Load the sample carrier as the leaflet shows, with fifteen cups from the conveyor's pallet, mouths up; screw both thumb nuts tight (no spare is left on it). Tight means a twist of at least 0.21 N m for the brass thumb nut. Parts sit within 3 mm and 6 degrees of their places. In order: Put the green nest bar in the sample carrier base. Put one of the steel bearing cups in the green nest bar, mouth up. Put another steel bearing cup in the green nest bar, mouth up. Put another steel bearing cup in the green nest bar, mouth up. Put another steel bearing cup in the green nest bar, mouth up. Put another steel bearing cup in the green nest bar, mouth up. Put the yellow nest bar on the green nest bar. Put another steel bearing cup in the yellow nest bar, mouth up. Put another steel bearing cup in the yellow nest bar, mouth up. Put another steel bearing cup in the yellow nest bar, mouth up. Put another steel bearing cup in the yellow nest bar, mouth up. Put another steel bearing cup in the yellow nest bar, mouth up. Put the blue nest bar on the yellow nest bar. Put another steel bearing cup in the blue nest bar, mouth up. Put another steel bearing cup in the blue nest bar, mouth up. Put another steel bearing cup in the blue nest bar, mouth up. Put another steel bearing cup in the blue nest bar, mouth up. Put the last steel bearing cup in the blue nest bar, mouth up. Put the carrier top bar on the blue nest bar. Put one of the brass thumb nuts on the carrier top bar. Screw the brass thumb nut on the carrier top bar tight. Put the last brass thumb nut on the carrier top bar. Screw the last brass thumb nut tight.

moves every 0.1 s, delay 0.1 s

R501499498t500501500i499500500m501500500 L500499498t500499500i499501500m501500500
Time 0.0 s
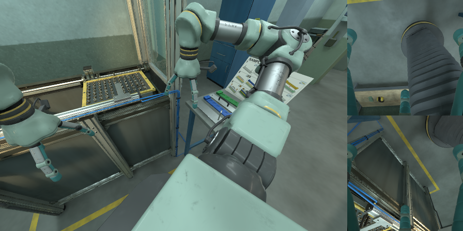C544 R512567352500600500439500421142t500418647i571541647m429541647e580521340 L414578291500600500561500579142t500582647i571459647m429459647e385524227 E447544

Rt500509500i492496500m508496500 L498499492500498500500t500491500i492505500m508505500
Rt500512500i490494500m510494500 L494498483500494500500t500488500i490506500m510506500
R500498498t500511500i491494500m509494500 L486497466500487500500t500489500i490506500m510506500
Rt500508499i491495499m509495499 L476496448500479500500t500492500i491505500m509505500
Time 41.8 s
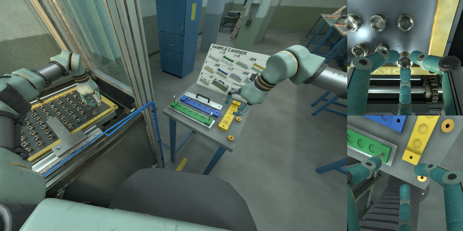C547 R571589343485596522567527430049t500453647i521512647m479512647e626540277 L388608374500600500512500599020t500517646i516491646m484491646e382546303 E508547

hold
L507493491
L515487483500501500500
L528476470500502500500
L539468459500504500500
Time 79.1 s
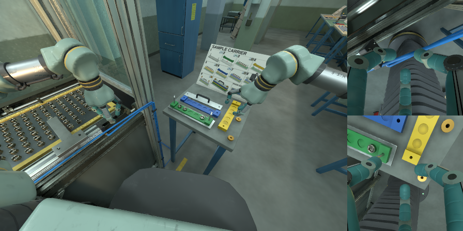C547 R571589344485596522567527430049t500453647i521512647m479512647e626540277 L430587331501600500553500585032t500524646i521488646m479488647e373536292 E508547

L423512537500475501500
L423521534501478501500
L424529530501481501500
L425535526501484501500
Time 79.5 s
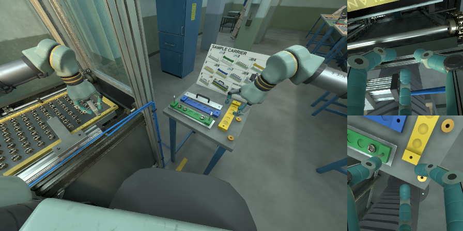C547 R571589344485596522567527430049t500453647i521512647m479512647e626540277 L406592343501600499528500596032t500524646i521488646m479488647e368539284 E508547

L426537520501487501500
L426536511501490501500
L431531502501493501500
L444522495
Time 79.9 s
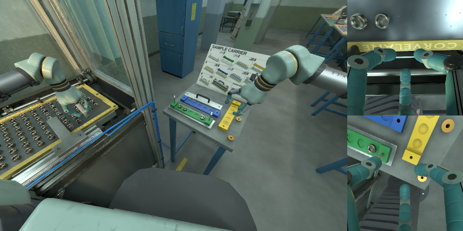C547 R571589344485596522567527430049t500453647i521512647m479512647e626540277 L382604349501600500513500599032t500524646i521488646m479488647e365544280 E508547

L460513492
L478506494
L491502496500500501500
hold
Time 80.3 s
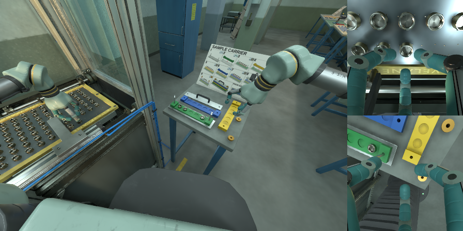C547 R571589344485596522567527430049t500453647i521512647m479512647e626540277 L369609348501600500511500599032t500524646i521488646m479488647e363546277 E508547

hold
hold
L501498499
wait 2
L503497500
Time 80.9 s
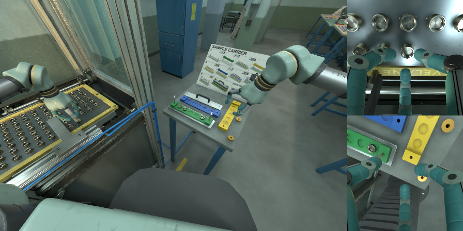C547 R571589344485596522567527430049t500453647i521512647m479512647e626540277 L368609347501600500511500599032t500524646i521488646m479488647e363546277 E508547

hold
L503498500
hold
L502498499
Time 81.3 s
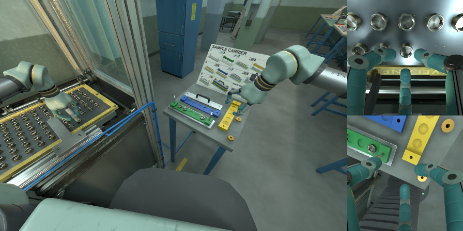C547 R571589344485596522567527430049t500453647i521512647m479512647e626540277 L369609348501600500511500599032t500524646i521488646m479488647e363546277 E508547

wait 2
L501501500
L500506500
L500511501500500501500
L500515500
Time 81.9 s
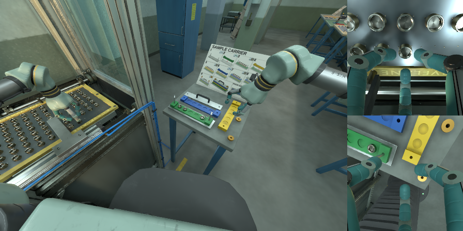C547 R571589344485596522567527430049t500453647i521512647m479512647e626540277 L369610348500600500511500599032t500524646i521488646m479488647e364547277 E508547

L501515500
L501512499
L501507499
hold
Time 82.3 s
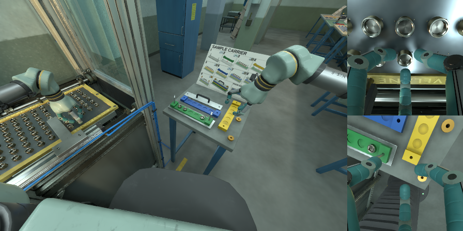C547 R571589344485596522567527430049t500453647i521512647m479512647e626540277 L369615349500600500511500599032t500524646i521488646m479488647e364548278 E508547

hold
hold
Lt500496500i497502500m504502500
Li496502500m505502500
Lt500496500i496502500m505502500
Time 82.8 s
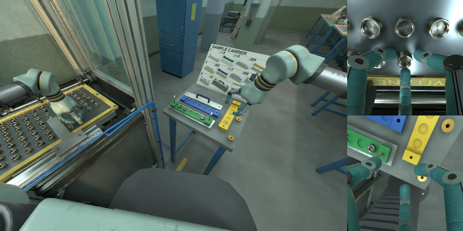C547 R571589344485596522567527430049t500453647i521512647m479512647e626540277 L369616349500600500511500599029t500522646i520489647m480489647e364548278 E508547

Lt500496500i496502500m505502500
Lt500499500i498501499m502501499
Lt500496498i494503497m506504497
Lt500496498i494504497m507504496
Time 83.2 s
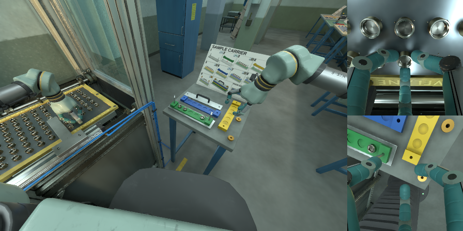C547 R571589344485596522567527430049t500453647i521512647m479512647e626540277 L369616349500600500511500599022t500519647i517490647m484491647e364548278 E508547

Lt500495498i493504497m507504497
L501497498
L501494498
L501489499
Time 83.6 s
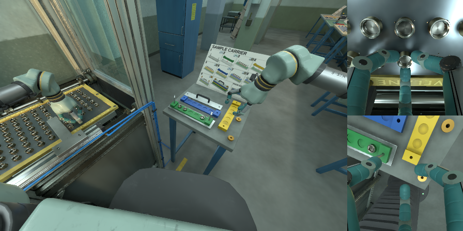C547 R571589344485596522567527430049t500453647i521512647m479512647e626540277 L369616349500600500511500599020t500518646i516491646m484491646e364548278 E508547

L501484499t500495498
L501480499
L501480499
L501482498
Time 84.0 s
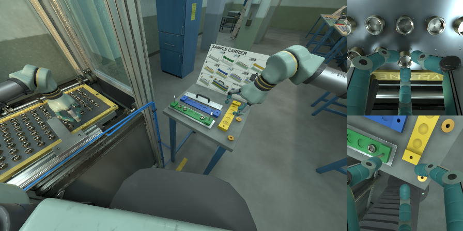C547 R571589344485596522567527430049t500453647i521512647m479512647e626540277 L369611349500600500511500599020t500518646i516491646m484491646e364547278 E508547

L501487498
hold
L501496499
hold
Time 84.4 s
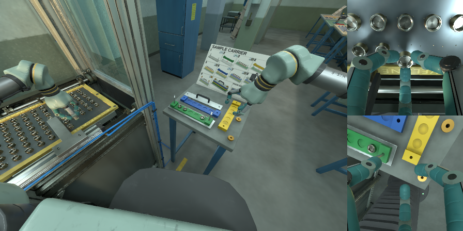C547 R571589344485596522567527430049t500453647i521512647m479512647e626540277 L369608348500600500511500599020t500518646i516491646m484491646e364546278 E508547

hold
hold
L511495502
L524492504
L545484505500502500500
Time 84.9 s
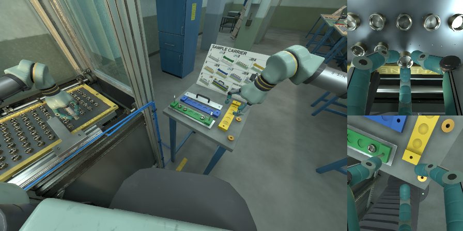C547 R571589344485596522567527430049t500453647i521512647m479512647e626540277 L370607349500600500511500599020t500518646i516491646m484491646e364546278 E508547

L561475502500503500500
L572466494500504500500e509485514
L575461484500505500500
L576460475500507500500
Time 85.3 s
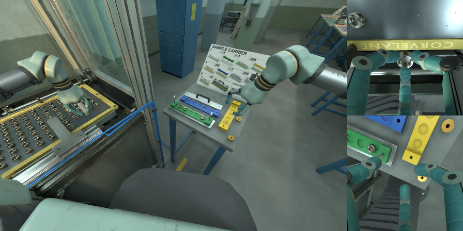C547 R571589344485596522567527430049t500453647i521512647m479512647e626540277 L389600349500600500514500599020t500518646i516491646m484491646e366544282 E508547

L576463469500509500500
L577470465500511500500
L579479461499513500500
L579487458499515500500
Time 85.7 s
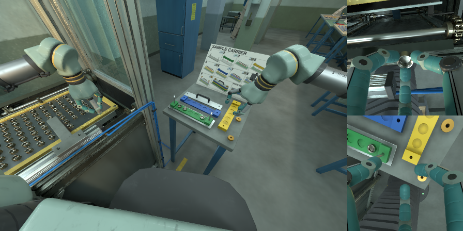C547 R571589344485596522567527430049t500453647i521512647m479512647e626540277 L414589340499600501524499597020t500518646i516491646m484491646e368539285 E508547

L580493456499517499500
L579497455499518499500
L580498456499519499500
L581499461499519499500
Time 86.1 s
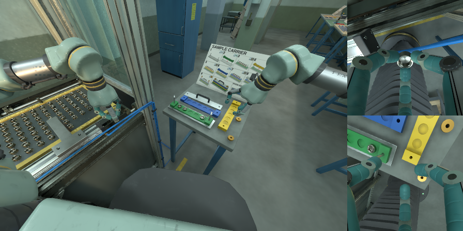C547 R571589344485596522567527430049t500453647i521512647m479512647e626540277 L439586327499600501542500591020t500518646i516491646m484491646e375536295 E508547

L583500469499519499500
L585502487499519499500
L586504506500520499500
L584505523500519499500
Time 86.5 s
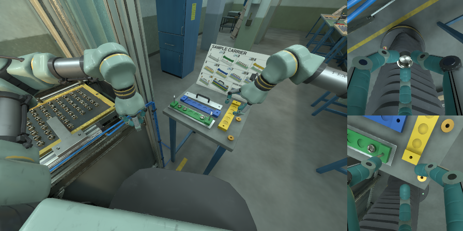C547 R571589344485596522567527430049t500453647i521512647m479512647e626540277 L466587319499600500560500580020t500518646i516491646m484491646e394534312 E508547

L581506534500519499500
L578506540500518499500
L576507545500518499500
L573508549500517499500
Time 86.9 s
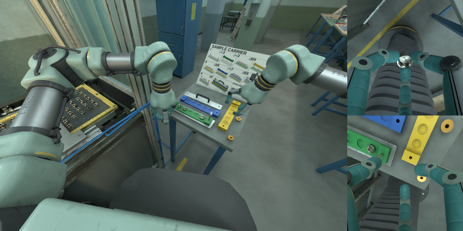C547 R571589343485596522567527430049t500453647i521512647m479512647e625540277 L492589330499600500576501565020t500518646i516491646m484491646e419533324 E508547

L570509553501516499500
L566510556501515499500
L562512558502514499500
L555520554501512499500i495504498m507503497
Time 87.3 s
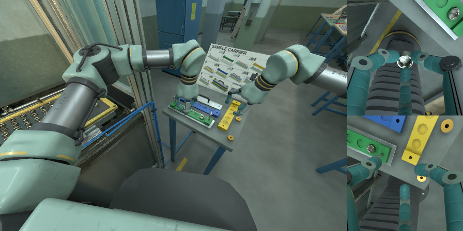C547 R571589343485596522567527430049t500453647i521512647m479512647e625540277 L515592347499600499586501551020t500518646i516491646m484491646e444533328 E508547

L548531549502511499500
L535540537502508499500
L521543524502505499500
L509537512
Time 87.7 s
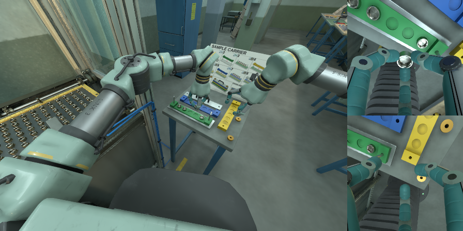C547 R571589343485596522567527430049t500453647i521512647m479512647e625540277 L531602361499600499591501541020t500518646i517491646m485491646e468538325 E508547

L501526505
L498514502i493503497m506503497
hold
hold
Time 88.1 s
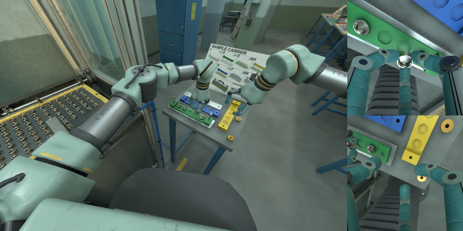C547 R571589343485596522567527430049t500453647i521512647m479512647e625540277 L532611364500600500592500540020t500518646i517491646m485491646e473545324 E508547

hold
L499499498
hold
L498500498i493503497m505504498
L498502499
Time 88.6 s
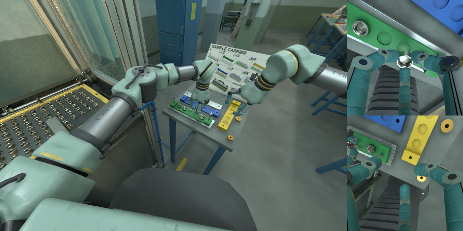C547 R571589343485596522567527430049t500453647i521512647m479512647e625540277 L532612364500600500592500540020t500518646i516491646m485491646e473546324 E508547

L497506499
L497510499
L497514499
L497515499
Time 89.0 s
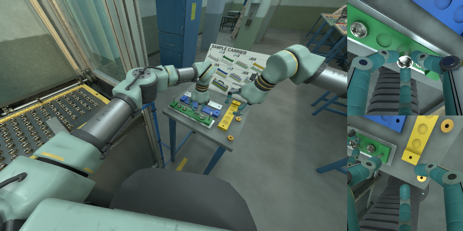C547 R571589343485596522567527430049t500453647i521512647m479512647e625540277 L532614364500600500592500540020t500518646i516491646m484492647e473547324 E508547

L497514499
L498512498
L498508498
L499504498
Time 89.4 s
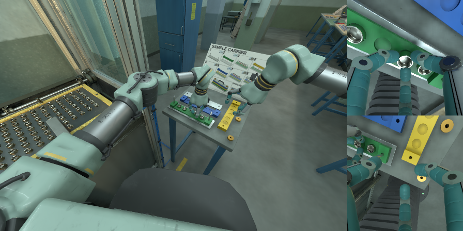C547 R571589343485596522567527430049t500453647i521512647m479512647e625540277 L532619364500600500592500540020t500518646i516491646m484492647e473550324 E508547

Li495504498m507503497
hold
hold
L498500499
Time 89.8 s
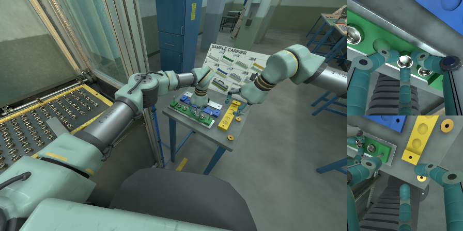C547 R571589343485596522567527430049t500453647i521512647m479512647e625540277 L532620364500600500592500540020t500518646i516491646m485491646e474551324 E508547

Lm505503497
Lt500498499i497501499m502501499
Lt500501500i501500500m499500500
Lt500502500i502499500m499499500
Lt500503500i503498500m497498500
